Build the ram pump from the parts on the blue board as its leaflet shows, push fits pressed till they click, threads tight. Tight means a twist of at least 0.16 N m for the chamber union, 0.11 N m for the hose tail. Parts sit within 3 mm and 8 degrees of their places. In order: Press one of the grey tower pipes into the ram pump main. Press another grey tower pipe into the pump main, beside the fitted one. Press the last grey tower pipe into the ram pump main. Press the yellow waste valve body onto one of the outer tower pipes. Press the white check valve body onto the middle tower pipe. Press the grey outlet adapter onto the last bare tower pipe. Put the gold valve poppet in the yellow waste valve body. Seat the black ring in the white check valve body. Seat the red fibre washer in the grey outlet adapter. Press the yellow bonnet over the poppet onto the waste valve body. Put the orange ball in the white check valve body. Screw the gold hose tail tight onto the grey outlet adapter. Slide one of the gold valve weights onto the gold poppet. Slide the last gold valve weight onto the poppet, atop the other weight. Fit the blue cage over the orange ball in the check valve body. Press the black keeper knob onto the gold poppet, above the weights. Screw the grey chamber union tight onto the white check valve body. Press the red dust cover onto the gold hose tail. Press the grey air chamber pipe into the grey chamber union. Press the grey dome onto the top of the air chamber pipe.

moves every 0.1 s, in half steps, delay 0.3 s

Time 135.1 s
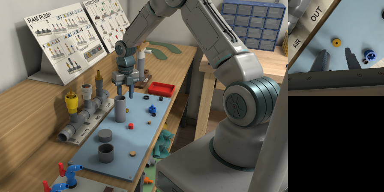C528 R483647506500600499590500543042e528527464

hold
hold
R500520502
R500540502
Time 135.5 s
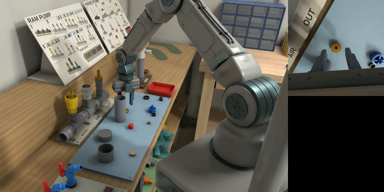C528 R484651506500600499592500538042e527528465

R500544502
R500528500
R500512500
hold
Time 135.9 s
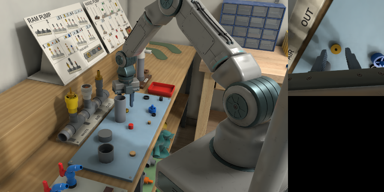C528 R483656507500600499592500538042e526532466

hold
R500500500500500500460
R502500500500500500460
R500500500500500500463
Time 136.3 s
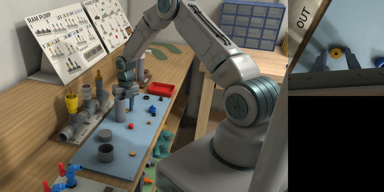C528 R483659507500600499592500538042e525534467

hold
R500500500
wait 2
R500476500500498500500
R498448498e518466489
R495416495500494500500
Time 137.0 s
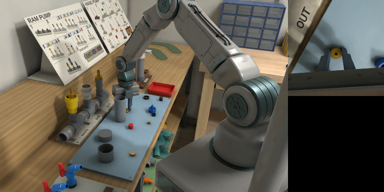C528 R483659507500600499592500538027e525534467

R492398490500490500500
R479390484500486500500
R468390476500486500500
R456400465500486500500
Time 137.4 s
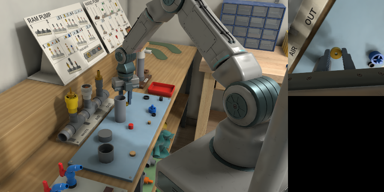C528 R483644506500600499591500542027e530524463

R443410457500486500500
R431426446500488498500
R422440438498488500500
R417452433500486500500
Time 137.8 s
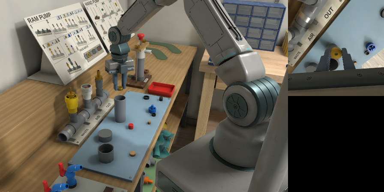C528 R474624499500600500586500551027e531514454

R415458433500486500500
R413460433500488500500
R413462433500488500500
R413466433500486500500
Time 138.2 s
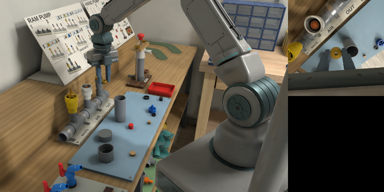C528 R458613486500600500581500559027e525512446

R419470436500488500500
R434484449500492500500e468520488
R454498465500494500500
R477504483
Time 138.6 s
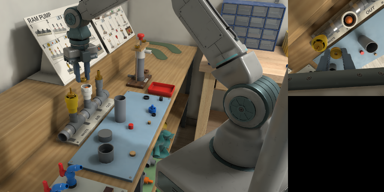C528 R441606472501600500576500566027e516514441

hold
R500500498500500502500
R502498500
hold
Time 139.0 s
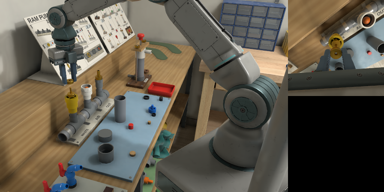C528 R434606468501600500574500568027e512517440

R500506502
R499520504
R499530504
R500530502
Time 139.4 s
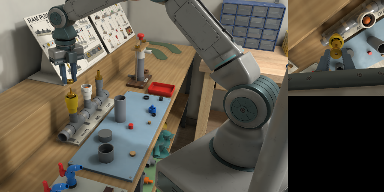C528 R434606468500600500574500567027e513517440

R500526500
R502526500
R500526500
R500522500
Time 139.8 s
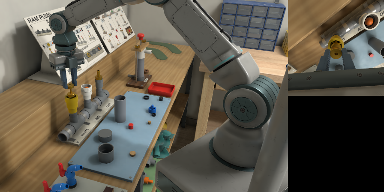C528 R434612468500600500574500567027e511519441

R500516500
hold
hold
hold
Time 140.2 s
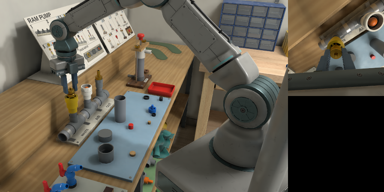C528 R434616468500600500574500567027e510520442

R500502500500500500515
hold
hold
hold
R500484500
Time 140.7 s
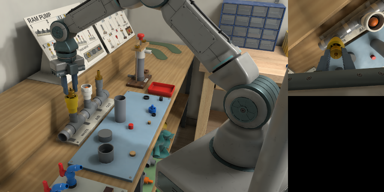C528 R434617468500600500574500567042e510521442

R500462500
R517446507
R548448523
R578472539500500500497
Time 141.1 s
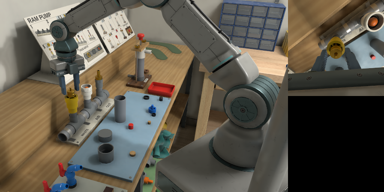C528 R434615468500600500574500567042e510520442

R597504549
R601532548498500498495
R601544550
R601546550500500500496
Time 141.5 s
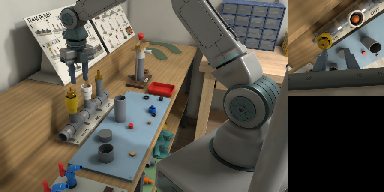C528 R448608475499600500574500568039e521511442

R601546548
R601546548500500500496
R601546550
R601548550
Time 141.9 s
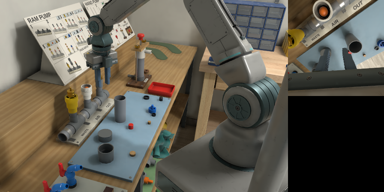C528 R468617485500600500574501568030e530508447

R601546550e544508535
R599546547e546510537
R599548547e546514537
R597552547
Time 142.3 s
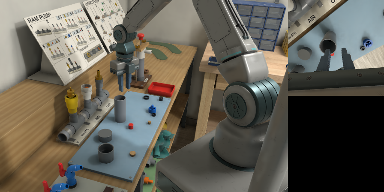C528 R488626495500600499574501568026e539509453

R591558546
R574558537
R548554523
R524538511
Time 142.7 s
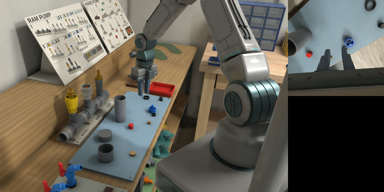C528 R507637505500600499574501568026e548513461

hold
R502504500
hold
hold
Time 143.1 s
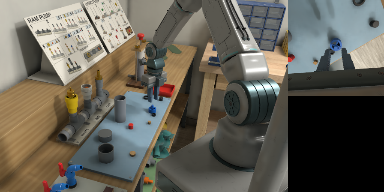C528 R514645508500600499574501568026e549517466

R498520500
R498538502
R498544502
R498534500
R498518500
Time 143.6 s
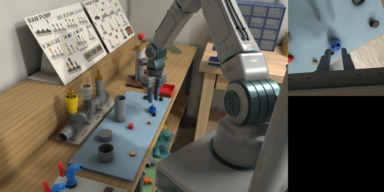C528 R514647508500600499574500568026e548520467

hold
hold
R500500500500500500474
hold
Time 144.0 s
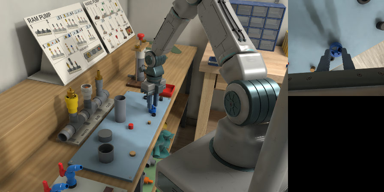C528 R514653508500600499574500568026e547523469

R500500500
hold
hold
hold
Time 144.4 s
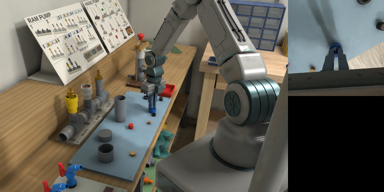C528 R514653508500600499574500568008e547523469

R500476498500496500500
R496450497500492500500
R482420497500482500500
R465408493500472500500
R441406491500468500500
R423418485500466500500
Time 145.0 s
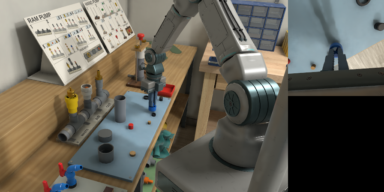C528 R513647508500600500571500570008e549517466

R407434484500466500500
R399446483500466500500
R394454482500468500500
R392458481500468500500
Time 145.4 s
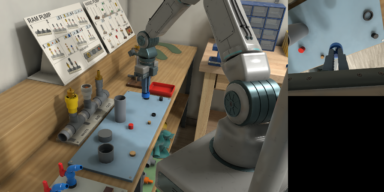C528 R500629506500600500553500585008e547511459

R392460481500466500500e456522504
R394460482500466500500
R394462482500466500500
R392462481500466500500
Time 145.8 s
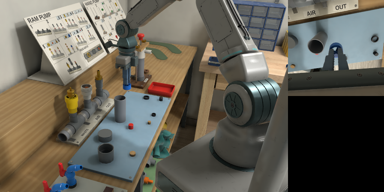C528 R479620502500600500532500595008e538514458

R392468481500468500500
R399478483500470500500
R421500487500476502500
R451518491500484502500
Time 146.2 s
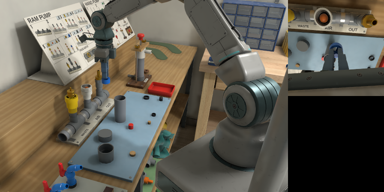C528 R457612498501600499509501600008e527521458

R478518496
hold
hold
hold
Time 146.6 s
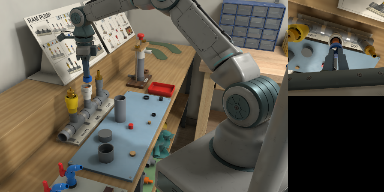C528 R443612495500600499494501600008e519528458

hold
hold
R502514502
R502528502
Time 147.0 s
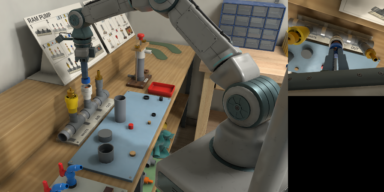C528 R443613495500600499494501600008e519528458

R500534502
R500530500
R500526500
R500524500
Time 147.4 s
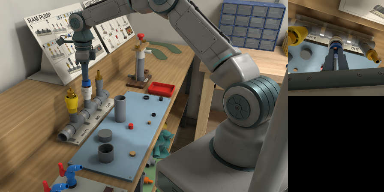C528 R443617495500600499494501600008e518530459

R500514500
hold
hold
hold
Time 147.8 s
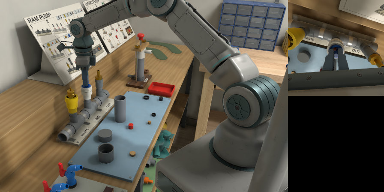C528 R443622495500600499494501600008e517532460

R500502500500498500516
hold
R500500500500500500500
hold
R500486500
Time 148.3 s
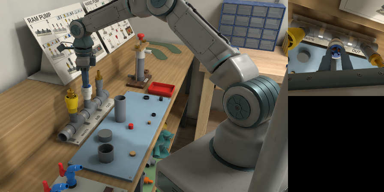C528 R443622495500600499493501600024e517532460

R502464500
R522454510
R556464527
R586492541500500500503
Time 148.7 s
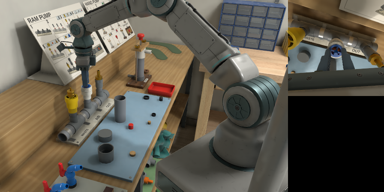C528 R443619495500600499493501600024e518530459

R599518547e565476524
R599538545e562488528
R597546547500502500500e558494529
R599548547500502498505e554498527
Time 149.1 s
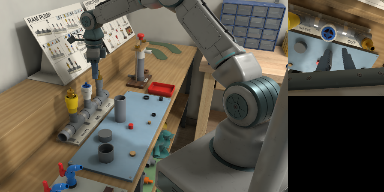C528 R457616502500600500493500600027e528524462

R599548545
R597548545
R597546547
R597546547
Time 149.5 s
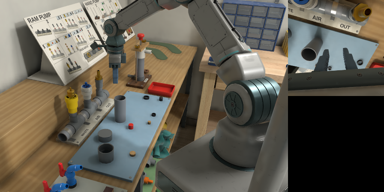C528 R477626512500600500494500600032e540523467

R597548547500502500500
R597548545
R597548545
R595546545
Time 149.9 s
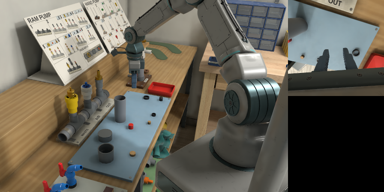C528 R497635522500600500495500600032e550526472

R595546545
R584540540
R563530530
R537518517
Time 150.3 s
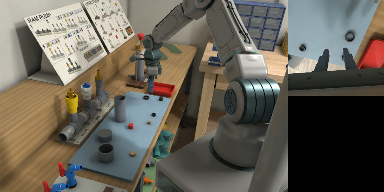C528 R516645531500600499495501600032e560531478

R517508507
hold
hold
hold
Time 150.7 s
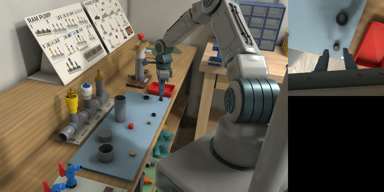C528 R525649535500600499495501600032e564534480

R498522500
R498544500
R498552500
R500540500
R500520500
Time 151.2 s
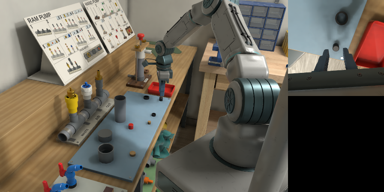C528 R525653535500600499495501600032e564537481

R500508500
hold
R500500498500500500468
hold
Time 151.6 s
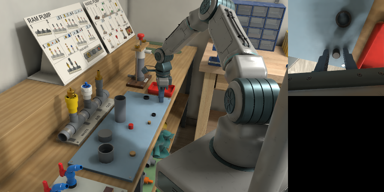C528 R525659535500600500495500600032e563540483

hold
hold
hold
hold
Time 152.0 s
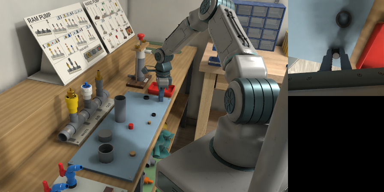C528 R525659535500600500495501600017e563540483

R496476497500502500500
R489452492e507468485
R468432478500502500500
R445430459500502500500
R425434447500504500500
R416442439
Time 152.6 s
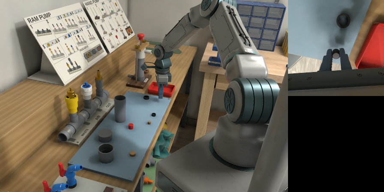C528 R523651533500600500496500600017e563534480

R414452437498504500500
R412456437
R413456435500504500500
R413456435500504500500
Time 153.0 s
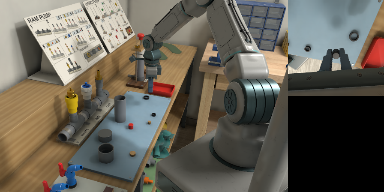C528 R506639522500600500499500600017e554524473

R412456437500504500500
R410458436500504500500
R410456436500504502500
R412456437500504502500e463488471
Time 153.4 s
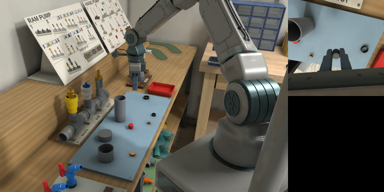C528 R489630508501600500501500600017e545518465

R412456437
R412458437498504500500
R411456434
R411458434500504500500
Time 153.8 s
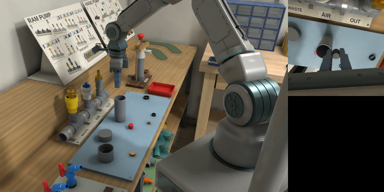C528 R471621495500600500504500600017e536515458

R412458437
R412458437500504500500
R412460437500504500500
R418466440500504500500
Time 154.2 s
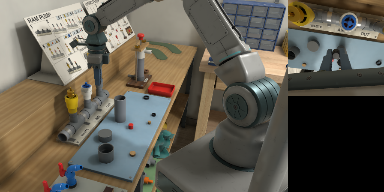C528 R453613482500600500506500600017e527515452

R434480451
R453494467
R477502483500502502500
R493502495
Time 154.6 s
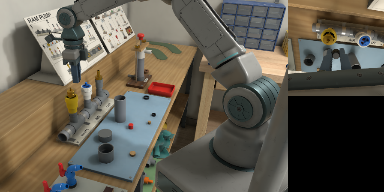C528 R437606470501600500509500600017e517518446

hold
hold
hold
R502514500
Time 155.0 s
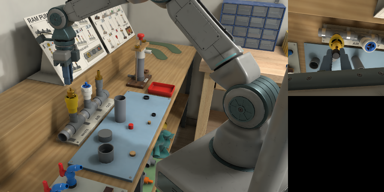C528 R434606468500600499510501600017e515519445

R504528501
R504532503
R502526502
R500524500
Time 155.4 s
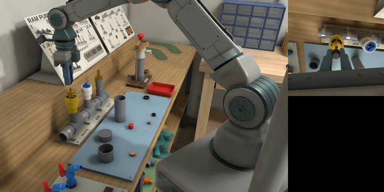C528 R434609468500600499510501600017e514519445

R500526500
R500526500
R502526500
R500528500
